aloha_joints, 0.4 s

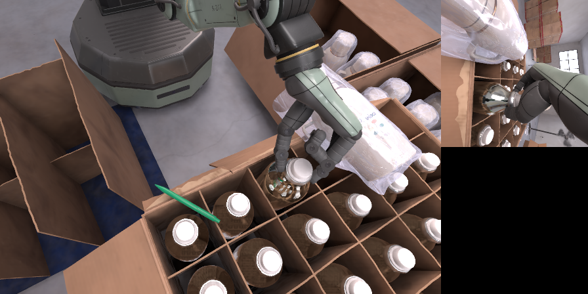R joints -4 38 86 0 -71 -52, 841 39 498, 44 -45 -78, 72 69 1, 24, tips 20 25 148, 21 82 150, 8 54 75, -14 52 68. Torso joints 117. Camera 895 -181 856, -37 28 -88, 46 88 9
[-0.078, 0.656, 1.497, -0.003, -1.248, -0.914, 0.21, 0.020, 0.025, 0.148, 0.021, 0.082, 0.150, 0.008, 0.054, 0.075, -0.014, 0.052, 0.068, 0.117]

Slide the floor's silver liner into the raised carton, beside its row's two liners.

[-0.078, 0.582, 1.418, -0.003, -1.086, -0.914, 0.08, 0.021, 0.047, 0.143, 0.023, 0.060, 0.144, 0.008, 0.054, 0.075, -0.014, 0.052, 0.068, 0.117]
